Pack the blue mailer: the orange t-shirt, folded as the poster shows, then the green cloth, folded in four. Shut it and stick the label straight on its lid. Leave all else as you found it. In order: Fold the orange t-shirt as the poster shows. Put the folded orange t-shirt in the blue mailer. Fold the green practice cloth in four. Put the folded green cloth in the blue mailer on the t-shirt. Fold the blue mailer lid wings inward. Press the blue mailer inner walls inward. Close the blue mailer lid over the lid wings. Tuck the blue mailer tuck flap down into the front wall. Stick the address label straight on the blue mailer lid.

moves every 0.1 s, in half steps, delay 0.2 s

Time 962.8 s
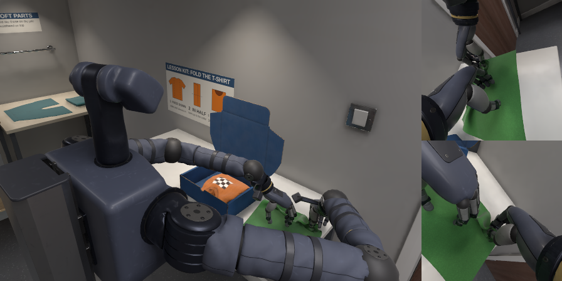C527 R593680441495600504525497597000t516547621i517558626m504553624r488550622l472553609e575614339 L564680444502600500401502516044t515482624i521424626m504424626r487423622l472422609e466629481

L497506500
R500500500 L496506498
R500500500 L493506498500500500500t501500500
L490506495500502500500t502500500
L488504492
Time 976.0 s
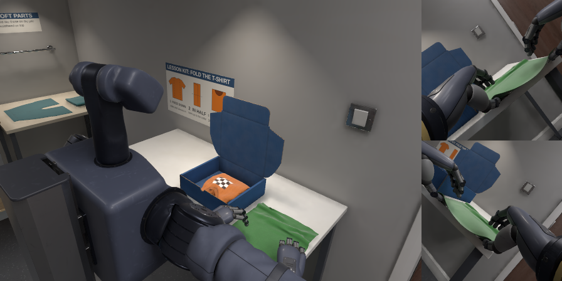C527 R559678404520572567521431569038t516519624i521572625m504573625r488571622l473573609e556607297 L528678434563572530435570470029t516471623i521430625m504425624r487428622l472426609e435662479

R503504500t499509499i500499500l500499500 L497506500i500504500m500504500
R503504500t498509499i500499500m500498500r500499500 L497506500i500506500m500504501r500506500l500505500
R501506499i500498500r500498500l500498500 L497506500t500496500i500505500m500505500
R501506499t498508499m500498500l500498500 L496506498t500496500i500505500r500506500l500506500
R501506499t498507499i500498500m500498500r500498500l500498500 L496506498t500496500i500505500m500506500
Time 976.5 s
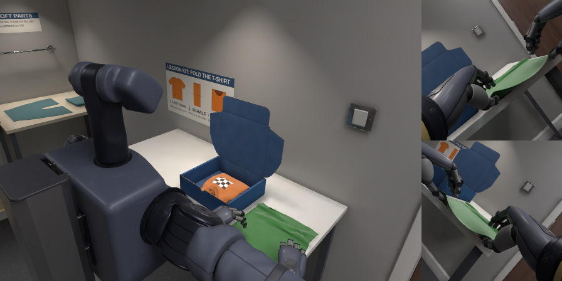C527 R559679403520572566521431569032t518524624i521570625m504572625r488569622l472571609e556607297 L528679434563572530435570470024t515472624i521435625m504432625r487436622l472433609e434663479

R501506499t498507499i500498500m500498500r500498500l500498500 L496504498t500496500i500505500m500505500r500505500l501506500
R501506499i500498500m500498500r500498500l500498500 L496504498t500496500i500504500m500505500
R501506499t498506499i500498500m500498500r500498500l500498500 L496506498t500496500i500506500m500506500r500506500l500506500
R501506499i500498500m500498500r500498500l500498500 L497506500t500496500i500506500m500505500r500506500l500505500
R501506499t498504499i500498500m500498500r500498500l500498500 L497504500t500495500i500506500m500505500r500506500l500506500
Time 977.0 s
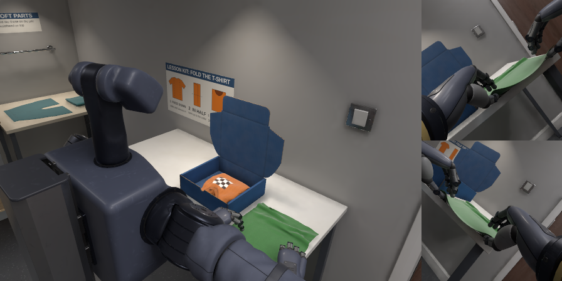C527 R559680402520572566521431569024t518530624i521567625m504570625r488566622l472568609e556607297 L526680434563572530435570469010t515466624i521442626m504440625r487442622l473441609e433664479

Rt498504499i500498500m500498500r500498500l500498500 Lt500495500i500506499m500506500r500506500l500506500
R501502501r500498500l500498500 Lt500495500i500506499m500506500r500506500l500506500
Ri500498500m500498500l500498500 Lt499494500m500506500
Rt498504500r500498500 Lt500493499i500506498m500506499
Rt498504499l500499500 Lt500493499i499504499m500502499
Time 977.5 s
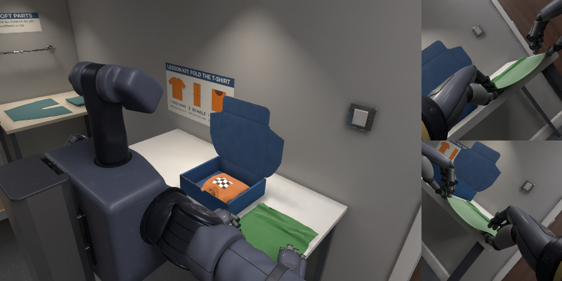C527 R558681402520572566521431569018t518533623i521564625m504567625r488563622l472565609e556608297 L526681434563572530435570469000t515461625i521448626m504449626r487452622l472450610e433664479

Ri500498499m500499499r500498500l500498500 Lt502482493i498511496m501505497
Rt498505499m500498500 Lt503469485i497518492m501508495
Lt505462479i497523489m501511494
Lt505463480
Rr500499500l500499500
Ri500499501
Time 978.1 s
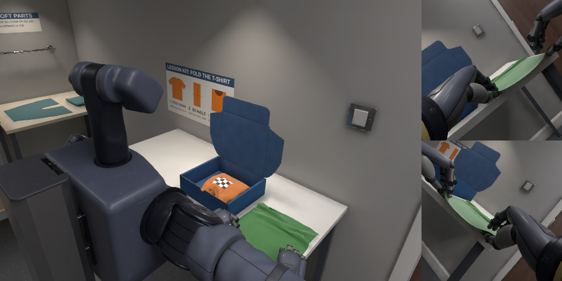C527 R558681401520572566521431569014t517534624i521561624m504564625r488560622l472562609e556608297 L526681434563572530435570469000t514456624i523449626m502453625r487453622l472451610e433664479

Rt498505499
Ri500499500m500499500r500499500
Rt498506499i500498500m500498500r500499500l501499500
Rr500498500l501498500
Ri500499500
Rt498507498i500498499m500498499r500498500l500498500
hold
Rm500499500
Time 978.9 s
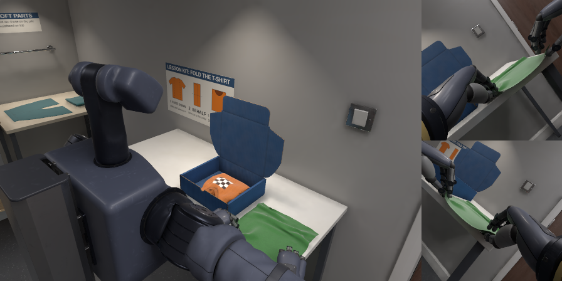C527 R558681401520572566521431569009t517535624i520557624m504560624r488556622l473558609e556608297 L526681434563572530435570470000t514456624i523449626m502453625r487453622l472451610e433664479

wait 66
R501496501
R499492499t498504499i500502501m500501500r500502500l500502500
R496490498t499495500i500505501m500503500r500506500l500505500
R497490500t499490501i500506501r500507500l500507500
R500492500r500506500l500506500
R503494503t500497501i500501500r499500500l500501500
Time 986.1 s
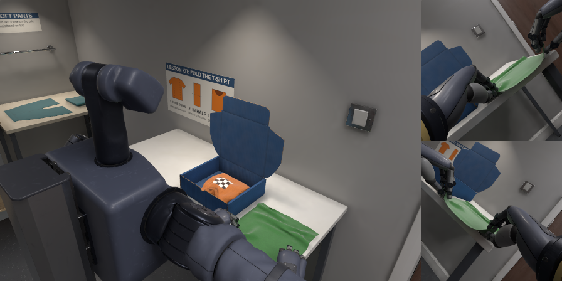C527 R558679401520572567521430569009t515537623i521560625m504562625r488560622l472562609e555606296 L526681434563572530435570469000t514456624i523449626m502453625r487453622l472451610e433664479

R504498504t501505500i500498500m500499500r500495500l500495500
R504500504t500502500m500498500r500497500l500497500
R503502503t500503500i500496500m500496500r500498500l500498500
R501504501t500502500i500499500m501500500r500498500l500498500
R500506500t501513496i500494498m500498499
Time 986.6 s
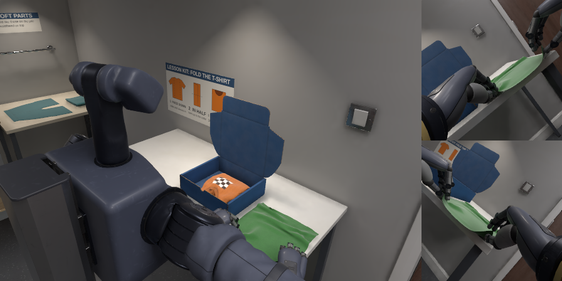C527 R559678402520572567521430569013t515534624i521561625m504562625r488560622l472562609e555606296 L526681434563572530435570469000t514456624i523449626m502453625r487453622l472451610e433664479

Rt500503500i501496500m500496500r500495500l500495500
R497502500t500501501m500496501r500495500l500495500
R496502498i500499501m500497501r500495500l500494500
R499502499t500501501i500496500m500496500r500494500l500494500
Rt500503500m500495500r500494500l501494500
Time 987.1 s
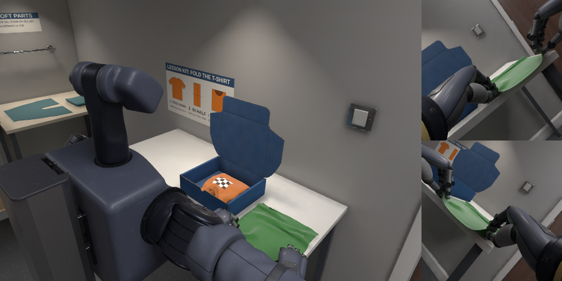C527 R559679402520572567521430569003t515539624i521556625m504558625r487555622l472556609e556607297 L526681434563572530435570469000t514456624i523449626m502453625r487453622l472451610e433664479

Rt500504500i500496500m500495500r500494500l501495500
Rt500505500i500496500m500495500
Rt500506500i500495500m500495500
Rt500507500i500494499m500494500
Rt501509498i499494498m500497499
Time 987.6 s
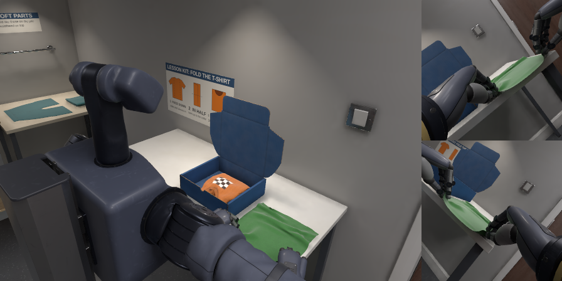C527 R559680402520572567521430569000t515540625i522553626m504552626r487547622l473549609e556607297 L526681434563572530435570469000t514456624i523449626m502453625r487453622l472451610e433664479

Rt503523491i498487495m501493496
Rt505537483i497479491m501488494
Rt506541480i497477489m501487493
hold
hold
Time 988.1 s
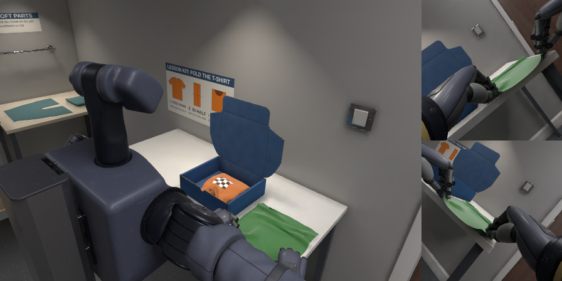C527 R559680402520572567521430569000t513544625i521549625m503549626r487546622l473549609e556607297 L526681434563572530435570469000t514456624i523449626m502453625r487453622l472451610e433664479

Rt506538480
Rm500486493
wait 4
R503494503499500501500 L503494503499500501500
R505488506496500501500 L504488504498500504500
R507486507493500501500 L507484505498500504500
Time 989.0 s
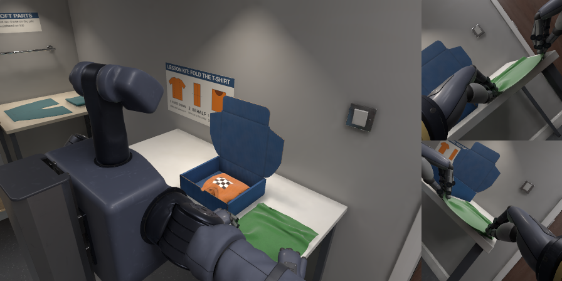C527 R559679402520572566521431569000t514545625i522550625m505551627r487546622l473549609e555607297 L526680434563572530435569469000t514456624i523449626m502453625r487453622l472451610e433664479

R507484507494500503500 L507482505497500506500
R510482508493500504500 L508482506498498507500e515488508
R511480509491500502500 L510480508498498507500
R511480512491500502500 L512478511497500508500
R511480512491500502500 L511478512497500508500
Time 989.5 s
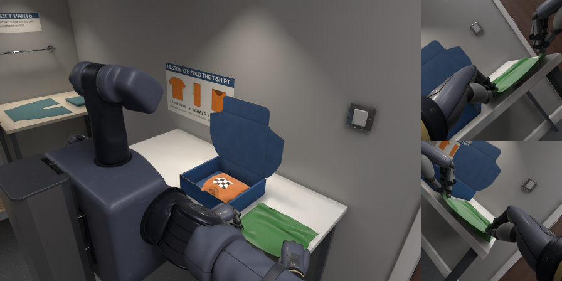C527 R561675404518577561522436574000t514545625i522550626m505551627r487546622l473549609e553604294 L528676436558576529431565467000t514456624i523449626m502453625r487453622l472451610e436661480

R511478512490500504500 L512476511497500508500
R512476513490500504500 L512476511495500510500
R513476515490500504500 L514476512495498510500
R516476515490500504500 L516474515497498511500
R516476515489500502500 L518474516497500511500e524474511
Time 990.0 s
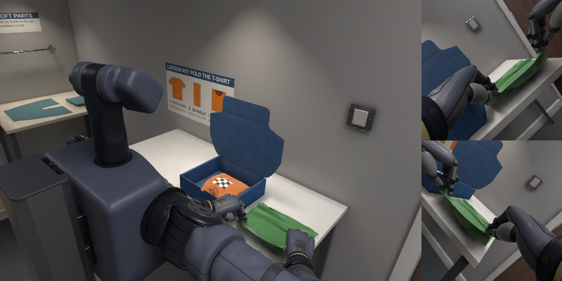C527 R565669407515583554524444580000t514545625i522550626m505551627r487546622l473549609e552603293 L531669439551582526426557465000t514456624i523449626m502453625r487453622l472451610e440657482

R515476516487500504500 L518476516495500513500
R515478516488500505500 L518478516495500513500
R515482516488500505500 L516480515495500513500
R516482518487500504500 L515480516495498513500
R515482516487500504500 L518482516496498514500
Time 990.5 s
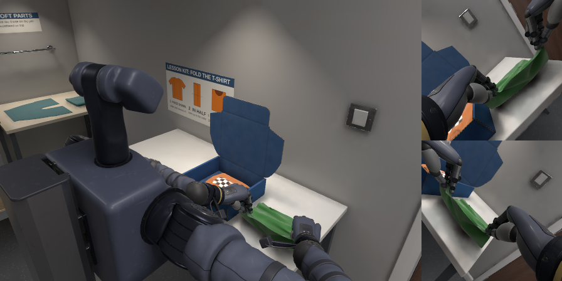C527 R569663412512589544526454585000t514545625i522550625m505551627r487546622l473549609e554602295 L536663443541589522420546462000t514456624i523449626m502453625r487453622l472451610e446651484

R516484515487500504500 L518484516496500514500
R515486516486500505500 L516484515495500513500
R515488516486500505500 L518486516495500513500
R513488518487500506500 L518488516495500513500
R516492518487500506500 L518492516495498513500
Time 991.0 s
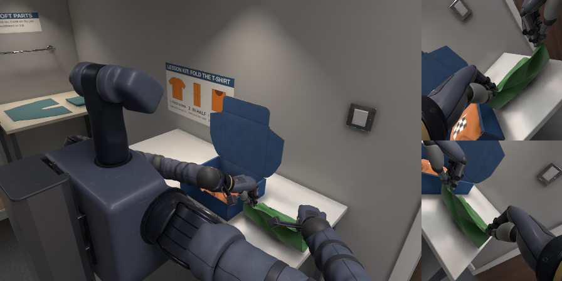C527 R573659416508594532527467590000t514545625i522550625m506551627r487546622l473549609e558606300 L540659447528594519415534460000t514456624i523449626m502453624r487453622l472451610e451646484

R516498518486500505500 L519494518495498513500e518476502
R516504518487500504500 L519502518496500514500e515480502
R517508519487500504500 L519506518496500514500
R519514521486500505500 L519512518495500513500t505466482
R517516522486500505500 L520516519495500513500
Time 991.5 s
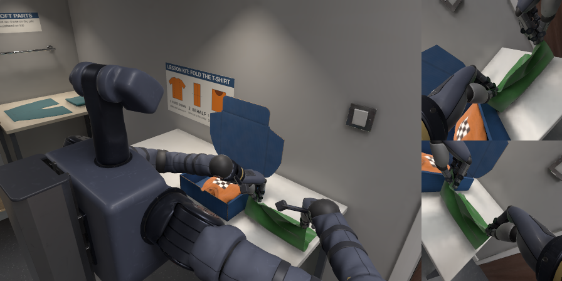C527 R578659420503598520528480594000t514545625i522550625m506551627r487546622l473549609e563613308 L545659452516598515411520458000t514456624i523449626m502453624r487453622l472451610e456641484

R519518521487500504500 L520518519495500513500
R517520519488500505500 L520518519495500513500
R516520518490500504500 L519520518497500511500
R516520518491500502500 L516520515498500510500
R516520515491500502500 L515522513498500507500
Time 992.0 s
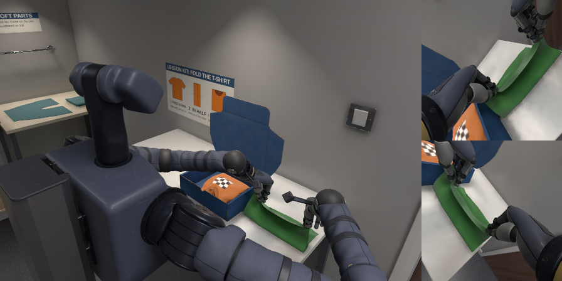C527 R582665425498600508529493596000t514545625i522550625m506551627r487546622l473549609e568621319 L550664457503599510410507458000t514455624i523448626m502453624r487453622l472451610e459640482

R513522515493500501500 L515522513498500507500
R512522513493500501500 L515524513498500507500
R512522513494500503500 L515522513497500506500
R512520513494500503500 L512520513498500504500
R512518513496500501500 L512518513500498506500
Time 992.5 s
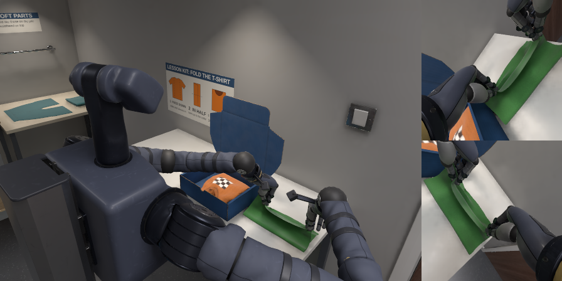C527 R586671429495600501529500596000t514545625i522550625m506551627r487546622l473549609e570625326 L554671461496600508409500458000t514455624i523448626m502453624r487453622l472451610e462640480

R512516513496500501500 L512518513500500506500
R512514511496500501500 L514514512498500504500
R511512512496500501500 L512512511500500503500
R509510510 L509510510500500503500
R509510510497500500500 L509510510500500503500e508486500
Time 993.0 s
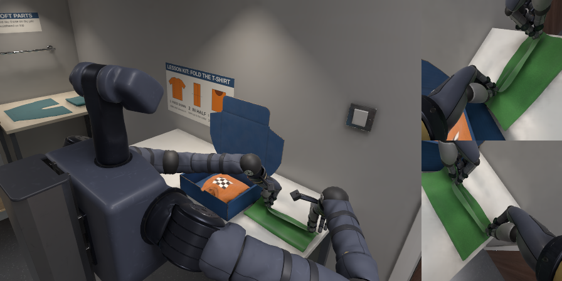C527 R590675433493600497528505596000t514545625i522550625m506551627r487546622l473549609e571628333 L558675464492599507410495457000t514454624i523448626m502453624r487453622l472451610e465639478

R508508509 L510508508e508482503
R505504506499500501500 L505504506
hold
hold
hold
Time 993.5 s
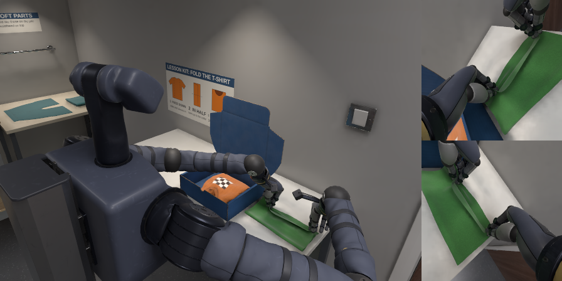C527 R592677434492600495528507596000t514545625i522550625m506551627r487546622l473549609e571629336 L560677466490599507410494457000t514454624i523448626m502453624r487453622l472451610e466637478

hold
R503504503501502499500 L499504499
R505508506503502497500 L499510499501500499500
R507510507504500499500 L499510499502500496500
R507508507504500499500 L499508499502500496500
R505506506504500499500 L499506499502500496500
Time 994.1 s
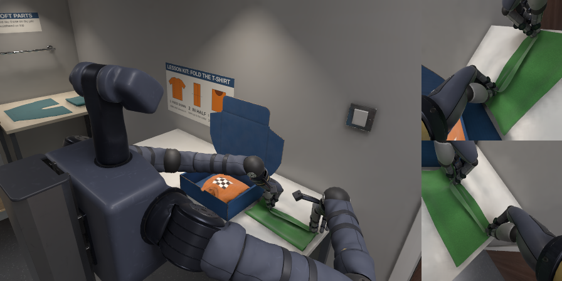C527 R593679436494600497529504596000t514545625i522550625m506551627r487546622l473549609e571630336 L560679466492599508410496457000t514454624i523448626m502453624r487453622l472451610e465638478

R503504503504500499500t506537481r500501500 L500504500502500496500t505468482
R501502501507502499500t504527488i497485493m499490494r500503500l499503500 L501502501503498494500t504477488i497517492m502504497r500497500l500498500
R501502504509504498500t502512495i499494497m499495496 L503500503506498492500t502492496i498507496m501499499r500495500l499495500
R501500504510504496500t501490500i499508501m499507498r500512500l499512500 L503500503506498492500t501509500i500493500m501489501r500489500l500491500
R503498503510504496500t501497499i497502500m500500498r500503500l500503500 L503500503506496492500t502506501i502500499m501494501r500495500l500495500
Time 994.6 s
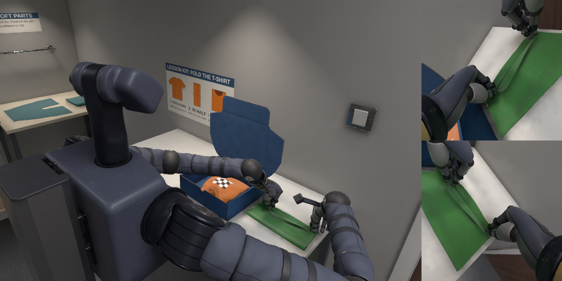C527 R594680437495600503530499595000t514545625i524549625m504551627r487549622l472551609e570631335 L560680466497599511410502457000t513454623i519446626m503452624r487451622l472449609e464639479

R503498503509504498500t502487500i497510500m500507499r500509500l501508500 L503498500506496492500t501516502i500493499m501489501r501493499l501491500
R501498504509504498500t502494499i498504499m500503499r500502500l501502500 L503498500505496493500t501508501i500497499m501494500r500496500l501495500
R501498504510504496500t501488500i499512499m500510500r500508499l501507500 L504498502506498492500t500509500i500493500m500491500r500491500l500492500
R501498501509504495500t500496500i500504500m500504500r500504500 L504498502506498492500t500502500i500497500m500497500r500495500l500496500
R501498501509506495500t499494501i501507501m500507501r500508500l500507500 L503498503506496492500t500505500i500494500m500495500r500493500l500493500
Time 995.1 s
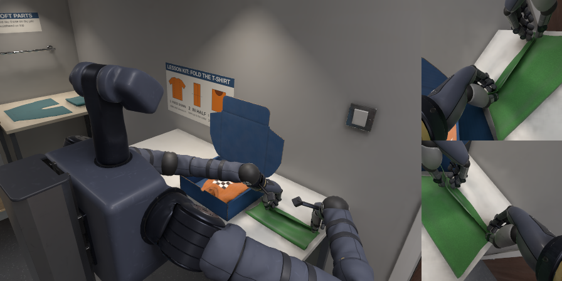C527 R594679438498599512534489593010t516534624i520559625m504559625r487558622l473560610e569631332 L561679467504599517412512454013t515467624i521440625m504439625r487440622l473438609e463641479

R501498504510506496500t500496500m500505500r500506500l500507500 L503498503506496492500i500496500r500496500l500496500
R501498504509504498500t500495500i501505500m500506500r500507500l500507500 L503498503506498492500t500505500i500495500m500495500r500495500l500494500
R503498503509504498500 L504498502506498492500
R504500504507502496500 L506500503506498495500i500498500r500498500
R505500506507500496500i500501500 L508500506506498495500m500499500r500499500
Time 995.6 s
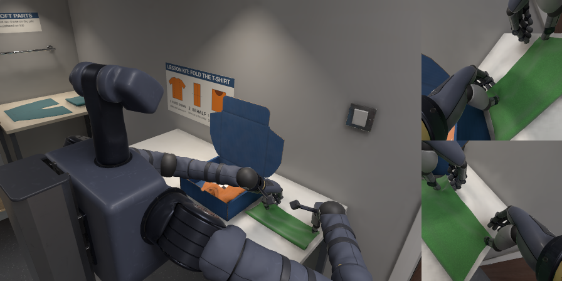C527 R595679440503598521538480590026t515526624i521567625m504568625r487568622l473570610e568632329 L563679468511597522414521453026t515473624i521433625m504433625r487432621l472430610e462642478

R507500507507500496500 L511500506506498495500t500501500
R507500507506500497500 L510500505506500495500
R508500506506500497500 L511500506506500495500
R508498506507500496500 L510500508504498496500
R508500506507500496500 L511498506506500495500
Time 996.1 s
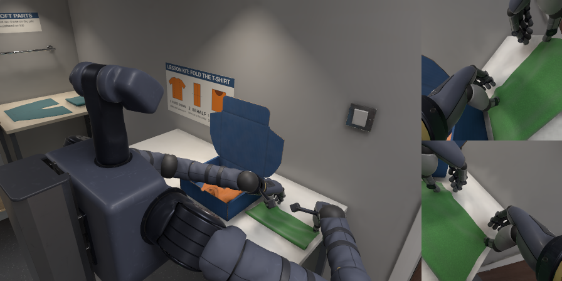C527 R597679442506596527537473589027t515526624i521568625m504568625r487569622l473570610e568633329 L566679470516595528416528453028t515475624i521432625m504432625r487431621l472429609e463643477

R507500507507500499500 L511498506506500495500
R507498507507500499500 L510498508506498495500e504494499
R508496506507500496500 L508498506506498495500
R506490503507500496500 L510492502505500493500
R501484501507500496500 L507484496503500492500
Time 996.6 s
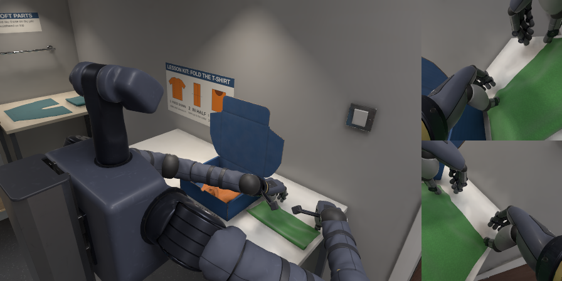C527 R600678444508594534536466587027t515526624i521568625m504568625r487569622l473570610e567634329 L569678472520592533418534454028t515475624i521432625m504432625r487431621l472429609e464642476

R499472499512500495500 L503472492506500489500
R493464493516500494500 L499464487509500486500
R488460487514500495500 L491460484508500488500
R483462481509500498500 L483460481505500490500
R476466476504500499500 L476466479e492494512
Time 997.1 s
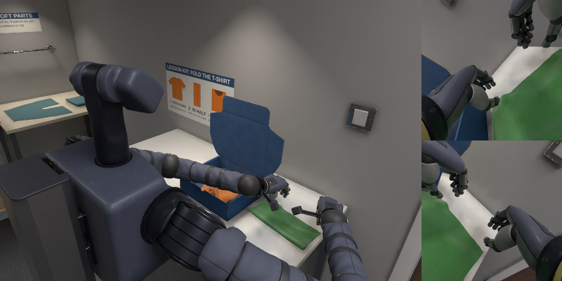C527 R599670443512589544534455582027t515526624i521568625m504568625r487569622l473570610e566633324 L569670469529588538422545456028t515475624i521432625m504432625r487431621l472429609e463642477

R473472476 L474474477
R482484484 L484484485
L495494494
hold
hold
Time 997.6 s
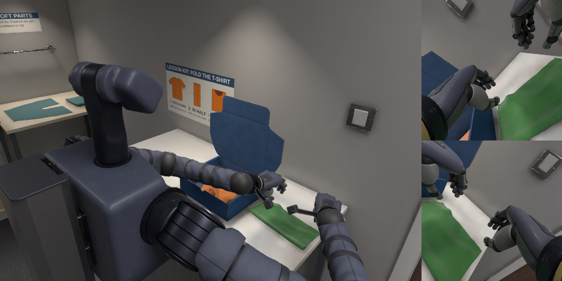C527 R594664438513588546534453581027t515526624i521568625m504568625r487569622l473570610e565630318 L565664465531586539423548457028t515475624i521432625m504432625r487431621l472429609e462641479

R497500503497496500500t500498500i500502500m500502500r500501500l500502500 L487494498500504500500t500501500i500499500m500499500r500499500
R493500504494492500500t500496500i500504500m500504500r500503500l500504500 L475486493499506499500t500502500i500498500m500498500r500498500l500498500
R490500507494488500500m500503500 L466484493497508497500
R488500508493486498500t500496500i500504500m500504500r500504500l500504500 L464484493497510497500t500503500i500497500m500498500r500497500l500497500
R487500506493484498500t500497500r500503500 L459482491497510497500t500502500m500498500r500498500
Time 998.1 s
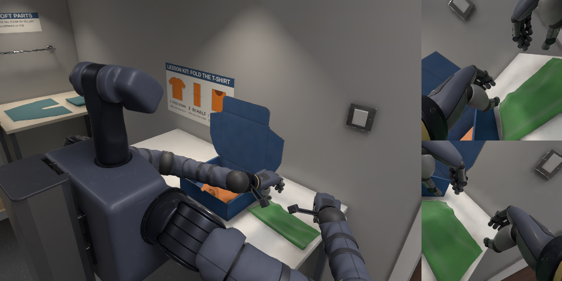C527 R593664439511589543529456585034t515523624i521571625m504571625r487571622l473574610e566628319 L560662463534586537422548459031t515476624i521431625m504430625r487430622l472428609e458642482

R487500506492482500500t500496500i500504500m500504500r500504500l500504500 L457482488497510497500t500503500i500497500m500497500r500497500l500497500e466498528
R487500506490482501500t500496500i500504500m500504500r500504500l500504500 L454484485497512497500e463498528
R484502509489480499500t500496500r500504500 L453488481496514498500t500503500i500497500m500497500r500497500l500497500e461502525
R482504510489478499500t500495500i500504500m500504500r500504500l500504500 L452492476494514497500e461506519
R482504510489478499500r500503500 L452496474496514496500t500503500i500498500m500498500r500498500l500498500e459508518
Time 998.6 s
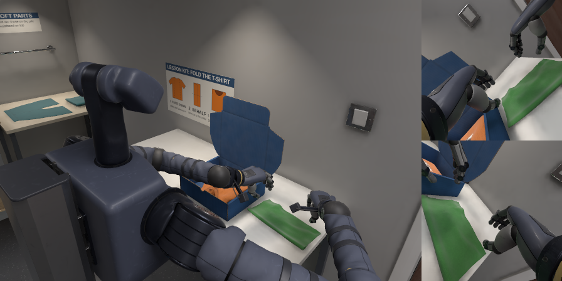C527 R589665441505593537514463592044t515517624i521577625m504577625r487577622l473579610e568626323 L548657459540586531419549467038t515480624i521427625m504427625r487426622l472424610e448642489

R482504510489478499500t500495500i500506500m500505500r500505500l500506500 L451500469497514494500e460512515
R482504510489476499500i500503500l500503500 L448504463498514491500t500503500i500498500m500498500r500498500l500498500e458516511
R481506512489476499500t500494500i500506500m500506500r500506500l501503500 L447508459499514490500m500498500e457520506
R480504513490476498500t500497500i500503500m500503500r500503500l500502500 L447510459499514490500t501502500i500497500m500497500r500497500l500497500e457520504
R478506512489476497500t500494500i500506500m500506500r500506500l500506499 L447514459498514491500e456522502
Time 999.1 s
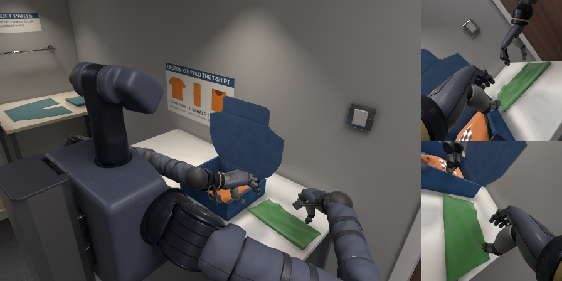C527 R584666443498596527492473596057t515511624i521582625m504583625r487583622l473585610e570628331 L535657450550583523419555477045t514483624i521424625m504424625r487423622l472421610e437646493

R478506512489476497500t500497500i500503500m500503500r500503500l500504499 L450516459498514491500t500502500i500497500m500498500r500497500l500497500e456522499
R478506512489476497500t500493500i500506500m500507500r500506500l500505498 L454516461498514491500t500502500
R478508512490476495500t500497500i500503500m500503500r500503500l500502499 L459518464499514493500t500503500i500498500m500498500r500498500l500498500
R480510513492476497500t500493500i500506500m500506500r500506500l500505498 L468522464499512493500m500498500
R481510512490478498500t501496500i500503500m500503500r500503500 L475526466499510493500t500503500i500498500m500497500r500498500l500498500
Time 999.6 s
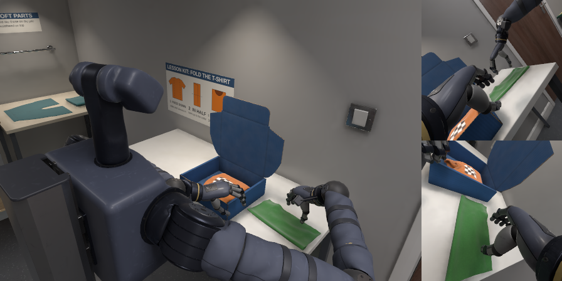C527 R578669446497599516469484594072t514504624i521590625m504591625r487591622l472592608e571630340 L522661438560579514422561487050t515486624i521420625m504421625r487420622l472418610e425652492

R482512510490480498500t501494500i500506500m500506500r500506500l500505498 L482530465499508493500t500502500e479522486
R481514509492480497500 L488536463499508493500t500502500i500498500m500498500r500498500l501498500
R484512509492480497500t500495500i499505500m500505500r500505500l500504498 L493538463499508493500
R488514508492482497500i499503500r500504500l500502499 L496540466500508494500t500502500i500498500m500498500r500498500l500498500
R488520508494484497500t500496500i500504500m500504500r501504500l500502499 L499538469499506496500
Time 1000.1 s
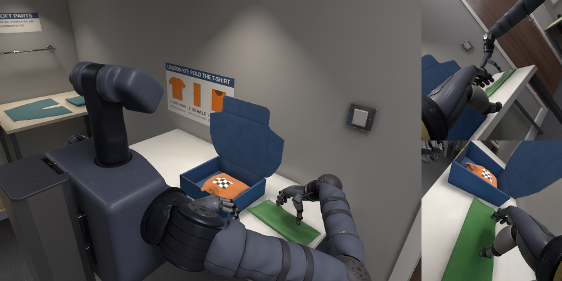C527 R573672449497600507450493586086t515496624i521597626m504597625r487598622l472598606e572631350 L517670428566575508426566493056t515489624i521418625m504418625r487417622l473415610e419659487

R490526507494486497500t500497500i500503500m500504500r501504500l500503499 L502536469499506496500t500502500i500498500r500498500e499518482
R491528505494486497500 L503530473499506496500m500499500
R494526503496488496500t500499500i500501500 L502526479
R496516501 L502516490499502499500
hold
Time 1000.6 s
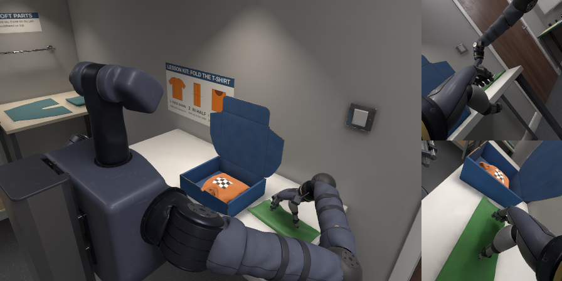C527 R570679450499600501438499579095t515492624i521602625m504602625r488603622l472602604e571633356 L518679420569572504428569496060t515491624i521416625m504416625r487415622l472413610e418665482

hold
R500500500 L500498500
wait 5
R500504500
R500510500
R500514500
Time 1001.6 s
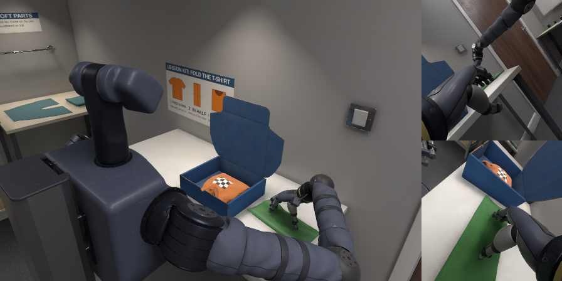C527 R570680450500600501438499578096t515491624i521602625m504602625r488603622l472601604e571633356 L518680420569572503428569496060t515491624i521416625m504416625r487415622l472413610e417665482

R500516500
hold
R499504499
R499506499 L501500501
Rm501500500
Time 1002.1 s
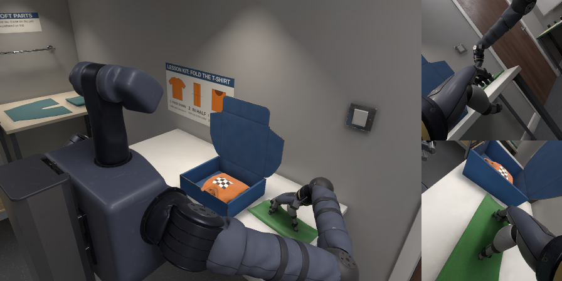C527 R570682450500600501438499578096t515491624i521602625m504602625r488603622l472601604e570634356 L518680420569572504428569496060t515491624i521416625m504416625r487415622l472413610e417665482

R500506500
hold
R499508499497502500500
R497508497497508500500
R496508493499512501500m500501501
R496508493499516501500
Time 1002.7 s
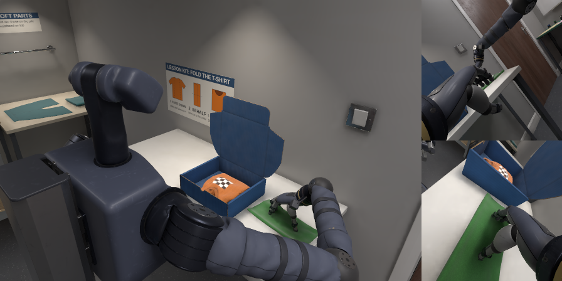C527 R570682450500600501440499580096t515491624i521602625m504602625r488603622l472601604e570634356 L518680420569572504428569496060t515491624i521416625m504416625r487415622l472413610e417665482

R495506491497518500500t501502501
R495508491499520499500m500499501
R495508491499522499500t502501501
R495506491499524501500m500498501
R493508490499524501500t501503501m499498500r500496500l500497501
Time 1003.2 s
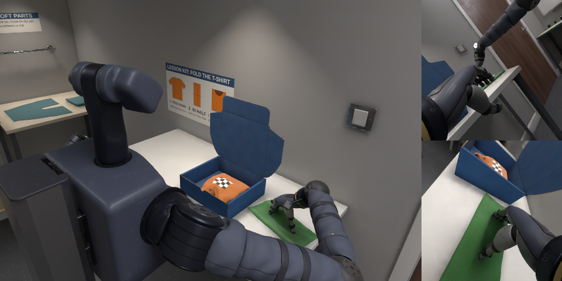C527 R568682449500600502455499589096t514492624i521602625m505605625r488603622l472601604e570634350 L518680420569572503428569496060t515491624i521416625m504416625r487415622l472413610e417665482

R493508490497526500500t501508502i500497501m499498500
R494508487497528500500t501510502i500496501m500497500
R492508488499528501500
R492508488500528500500l500500501
R492510488500530500500t502502500m500498500r500498500l500499501
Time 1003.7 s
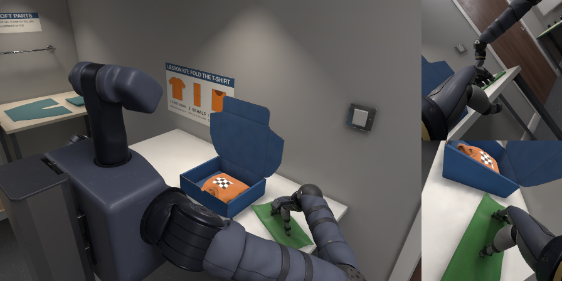C527 R567682446500600501478499598087t513499626i521599626m504603625r488599622l472598605e570634344 L518680420569572503428569496060t515491624i521416625m504416625r487415622l472413610e417665482

R491510490499530501500t502499500
R489508488500530503500t503498500i500501500r500498500
R491508487501530501500t502498500l500499501
R492508488500532500500t502498500
R492508488500532500500
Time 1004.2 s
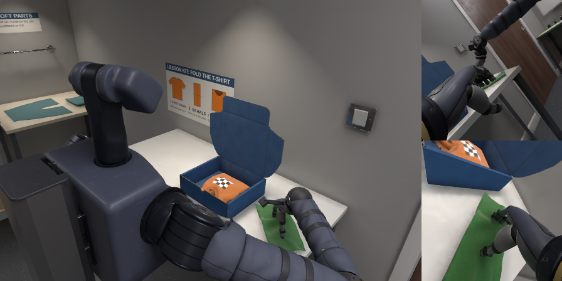C527 R564682444500600501506499600088t513498625i521600626m504602625r488597622l472598606e570634339 L518680420569572503428569496060t515491624i521416625m504416625r487415622l472413610e417665482

R492508488500530500500t502499500
R492506488500530500500r499499500
R492506488500530500500i500501500
R492506488500528500500t502500500
R491506490499528501500
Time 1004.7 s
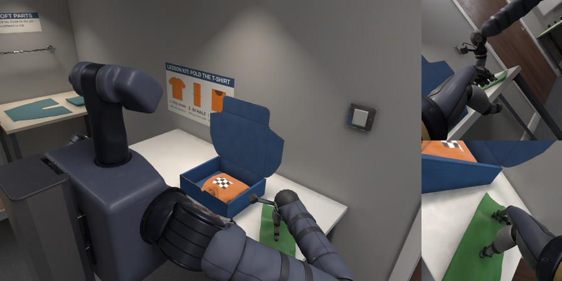C527 R562682441501600501534499594090t513496625i521600626m504602625r487596622l473595607e568637338 L518680420569572503428569496060t515491624i521416625m504416625r487415622l472413610e417665482

R492506491499526501500
R493508490500526500500t502500500
R493508490500524500500 L500500500
R492506491499522501500
R493506493500522500500
